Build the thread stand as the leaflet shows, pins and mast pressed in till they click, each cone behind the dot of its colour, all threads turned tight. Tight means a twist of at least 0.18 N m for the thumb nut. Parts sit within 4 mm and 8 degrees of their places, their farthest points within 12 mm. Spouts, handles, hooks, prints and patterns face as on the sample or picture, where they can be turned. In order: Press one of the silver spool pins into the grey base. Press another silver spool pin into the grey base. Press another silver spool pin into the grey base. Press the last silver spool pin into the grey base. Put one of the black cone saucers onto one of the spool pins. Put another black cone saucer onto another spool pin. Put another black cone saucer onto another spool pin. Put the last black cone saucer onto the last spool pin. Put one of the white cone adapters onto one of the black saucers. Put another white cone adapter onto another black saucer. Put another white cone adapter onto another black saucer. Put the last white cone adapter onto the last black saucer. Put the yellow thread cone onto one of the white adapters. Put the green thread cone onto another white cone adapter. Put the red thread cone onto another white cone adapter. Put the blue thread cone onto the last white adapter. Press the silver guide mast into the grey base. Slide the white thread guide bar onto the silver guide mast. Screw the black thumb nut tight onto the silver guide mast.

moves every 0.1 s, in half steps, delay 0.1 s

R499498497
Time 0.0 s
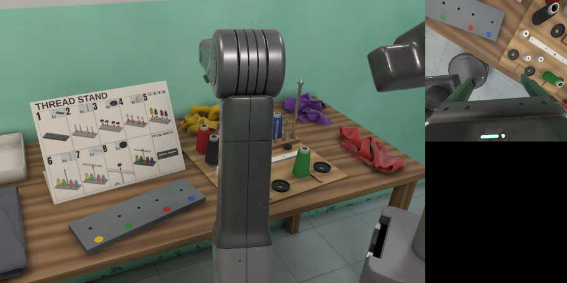C530 R518634487500600500547500589110e512551398

B500497497
B500490490
B501480481
B501469471
B500459461
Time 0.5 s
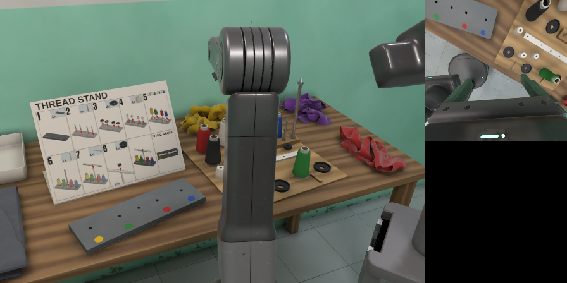C530 R525634492500600500550500587110e515551402

B499451453
B499445447
B499439441
B499435437
B499432434
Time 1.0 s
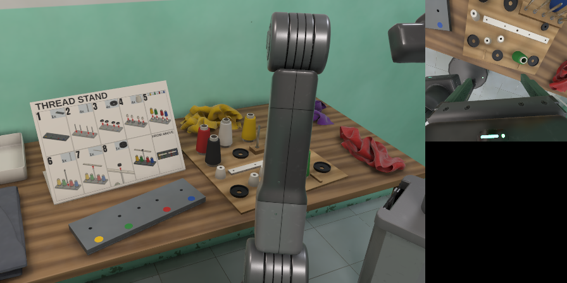C530 R565634515500600500566500575110e536551427

R501500498 B499431433
B499432433
B498434436
B499437439
B499442444
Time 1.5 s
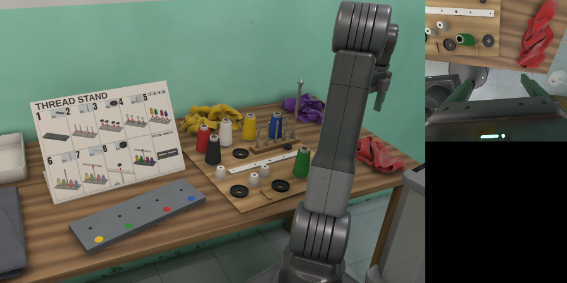C530 R621634533500600500582500557110e572551454

B500449450
B500457458
B500465467
B500475476
B500485485
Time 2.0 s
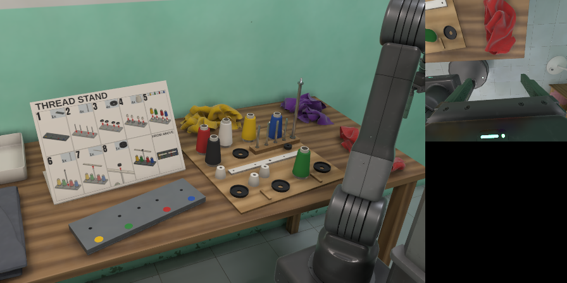C530 R659634537500600500590500543110e600551467

hold
hold
hold
hold
hold
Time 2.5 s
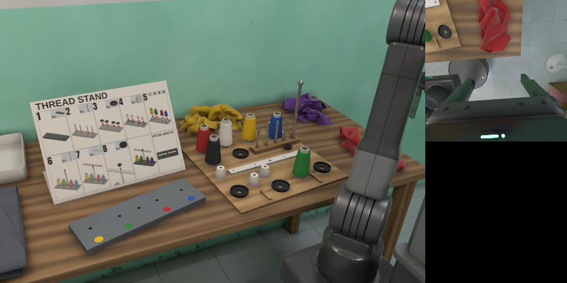C530 R663634536500600500591500542110e605551469

hold
hold
R485492503
R466488509500500500460
R434492517500498500460
R407504525500498500460
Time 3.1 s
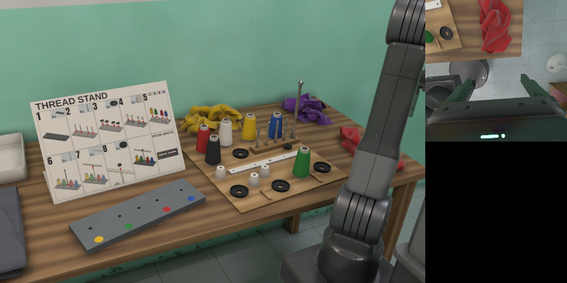C530 R660633537500600500591500542110e603551468

R392512530500498500460
R390518531500498500460
R392520530502498501468
R391522529502498501500
R391524529500496500500
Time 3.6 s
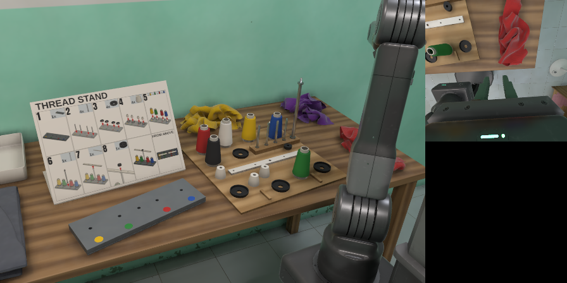C530 R633637545500600500590500543028e596550465

R392524530
R392524530
R392524530501498503500
R392524530
R392524530502498501500
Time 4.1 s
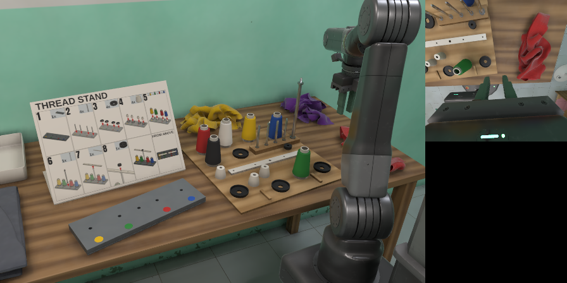C530 R604643553501600499589500545028e589550469

R392526530
R392526530500496500500
R394526531
R392526530501498503500
R393526529501498503500
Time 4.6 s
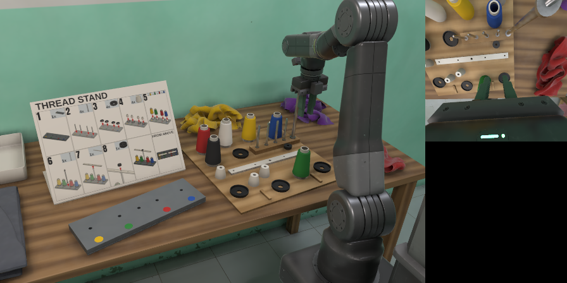C530 R576650562501600500588499547028e580553478

R396528528
R400534530502498501500
R406536526
R431534517500498500500
R461526509
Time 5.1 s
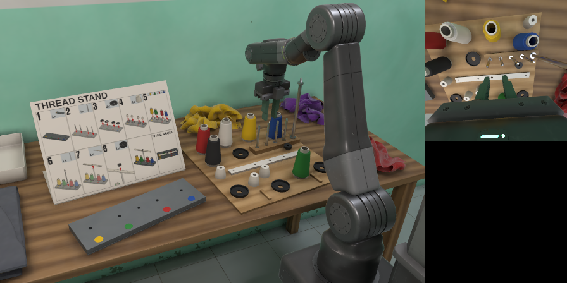C530 R548659570501600500587499549028e568560489

R486514504
R497504501501500503500
hold
hold
hold
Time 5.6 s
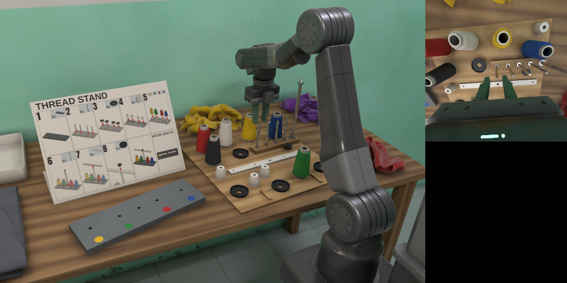C530 R543663571500600500587500549028e565562492

hold
R502498496
hold
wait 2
R501514498
R502534501
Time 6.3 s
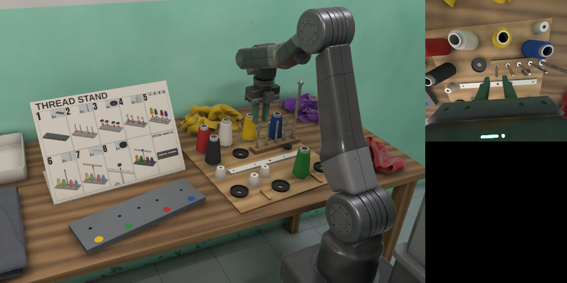C530 R543663571500600500587500549028e565562492

R502554501
R500564500
R501570498
R501568498
R501554498
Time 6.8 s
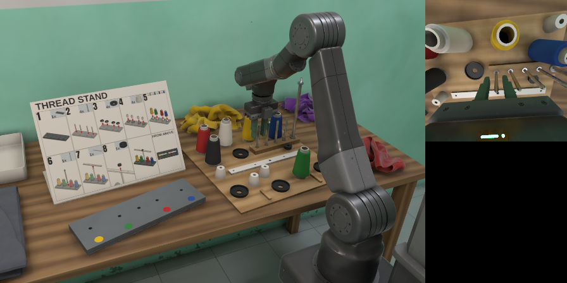C530 R543679572500600500587500549028e562566498

R501536498
R501516498
hold
hold
R501498498500500500472
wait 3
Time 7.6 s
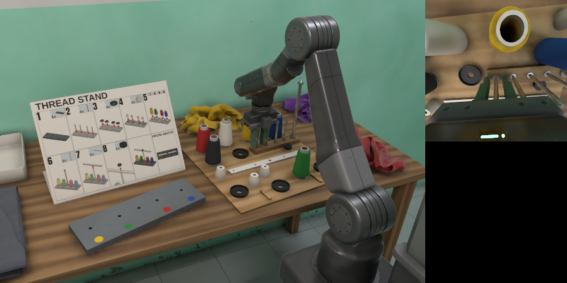C530 R543686571500600500587500549028e560569501

hold
hold
hold
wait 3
R500486500
R498470499
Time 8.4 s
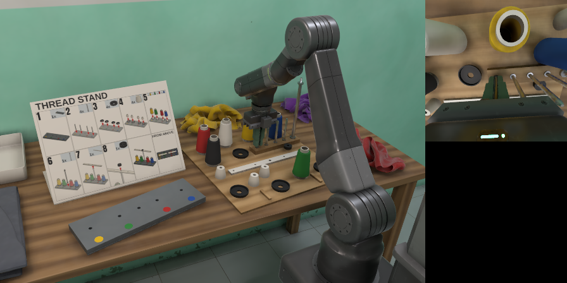C530 R543686571500600500587500549007e560569501

R499454497
R498442495
R491424488
R477410479
R460416460
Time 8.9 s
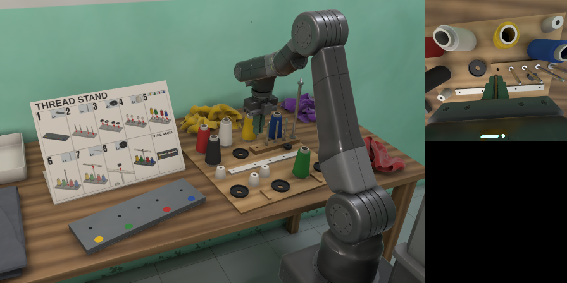C530 R542671570500600500587500549007e563565495

R444430444
R432452433
R425470429500500500500
R420486425
R420496425
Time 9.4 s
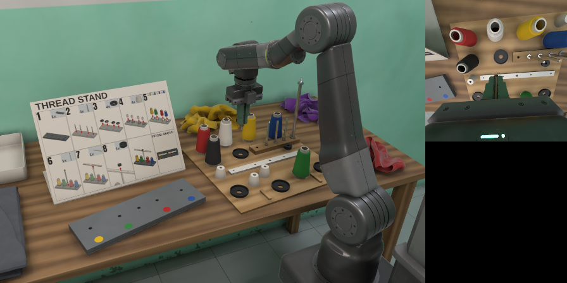C530 R525657554500600500587499549007e562558481

R420502425
R423508424
R423510424
R422512426
R422512426
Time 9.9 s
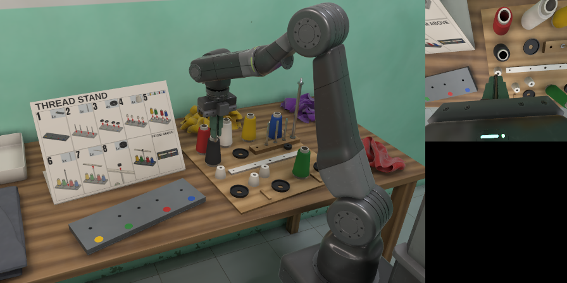C530 R503659534501600500587499549007e556557471

R422512426
R422512426
R422512426
R422510426
R422510426
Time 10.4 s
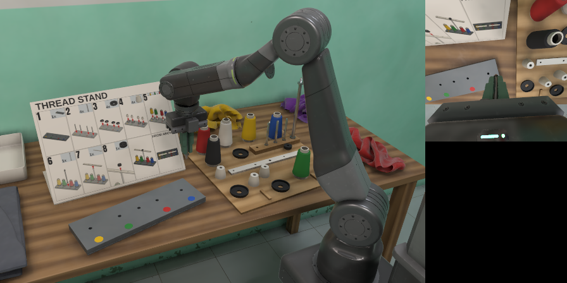C530 R482662514501600500587499549007e547559465

R423512424
R422510426
R422510426
R424512427
R424512427
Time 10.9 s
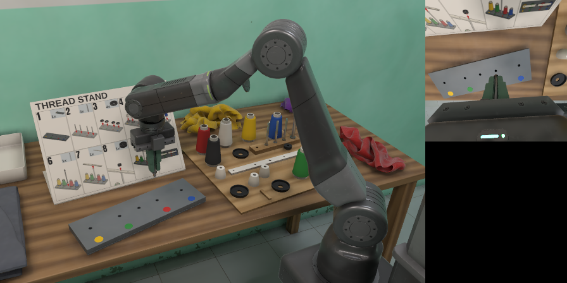C530 R460666494501600500587499549007e535563458

R424512427
R422514426
R424518427
R425522428
R427528429
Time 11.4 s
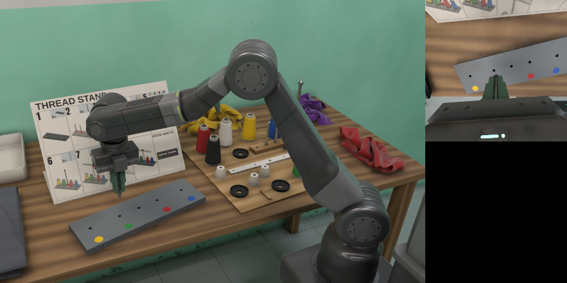C530 R439670475501600500587499549007e521572451

R432538433
R440546443
R461544463
R482534483
R496518495
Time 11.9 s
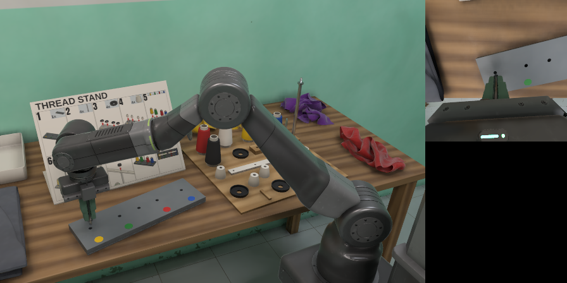C530 R424681460501600500587499549007e508585444

hold
hold
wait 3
R504498502
hold
hold
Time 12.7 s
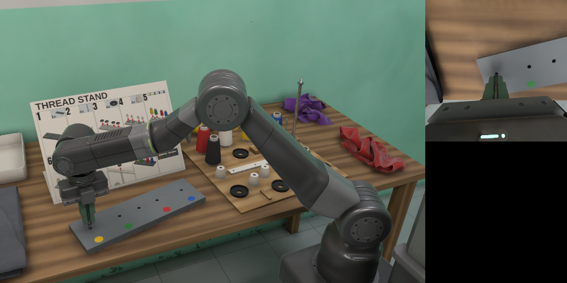C530 R424683460500600500587500549007e507586443

hold
R503504499
R500510500
R500514500
R500516500
R501522498
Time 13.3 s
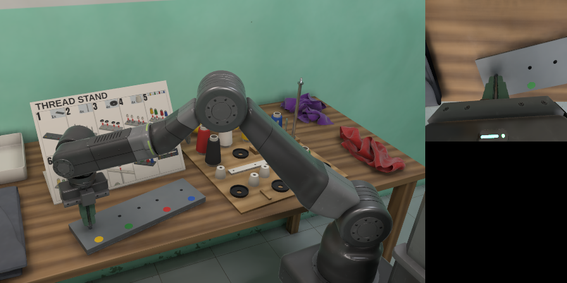C530 R424685460501600500587499549007e506587443

R501524498
R501530498
R501528498
R501530498
hold
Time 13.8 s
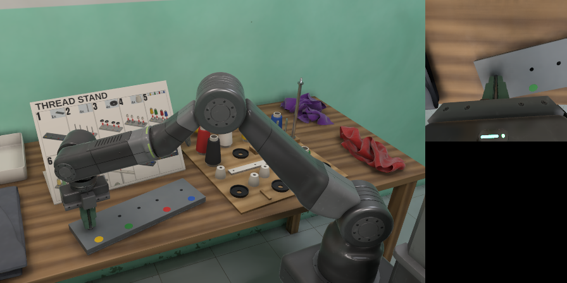C530 R424687461500600500587500549007e505588444

hold
hold
R501518498
R501510498
R501502498
R501496498
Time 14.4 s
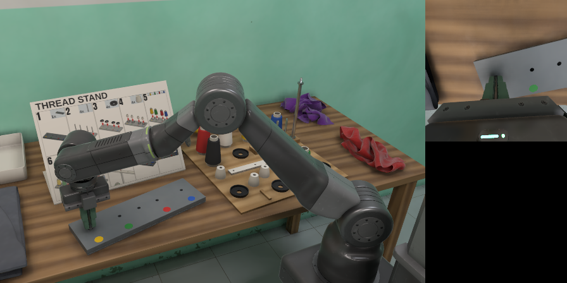C530 R424687461500600501587500549007e505588443

R502494496
hold
hold
R503498499500500500500
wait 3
R503498499500500500519
hold
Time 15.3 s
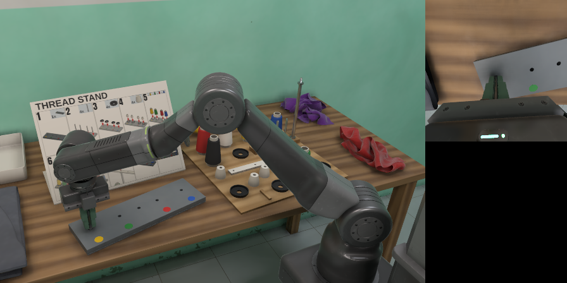C530 R424687461501600501587499549007e505588443

hold
hold
hold
hold
R502492501499500502500
R501474498
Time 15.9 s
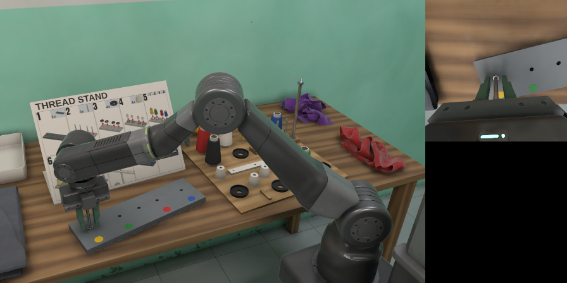C530 R424687461501600501587499549026e505588443

R499450497499500502503
R499422497
R503402499
R504390500
R511392508
